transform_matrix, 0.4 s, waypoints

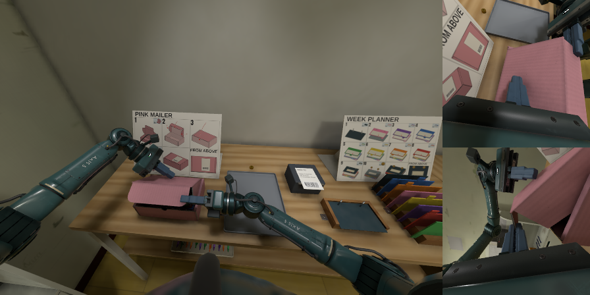R 404 86 148, 17 98 0, 38 -7 -92, 2. L 529 156 129, -11 -66 -74, -99 17 0, 0. Base. Head -4 38. Camera 116 -6 570, 79 -6 -61, -7 -100 0
right matrix: 0.910 0.376 0.174 0.404 -0.159 -0.070 0.985 0.086 0.383 -0.924 -0.004 0.148; gripper: 0.002
left matrix: -0.124 -0.986 -0.114 0.529 -0.728 0.169 -0.665 0.156 0.674 0.000 -0.738 0.129; gripper: 0.000
base: 0.000 0.000 0.000
head: -0.073 0.659

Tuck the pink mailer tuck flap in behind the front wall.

right matrix: 0.747 0.639 0.185 0.411 -0.139 -0.122 0.983 0.084 0.650 -0.760 -0.002 0.139; gripper: 0.001
left matrix: -0.124 -0.985 -0.116 0.528 -0.728 0.170 -0.664 0.156 0.674 0.002 -0.739 0.129; gripper: 0.004
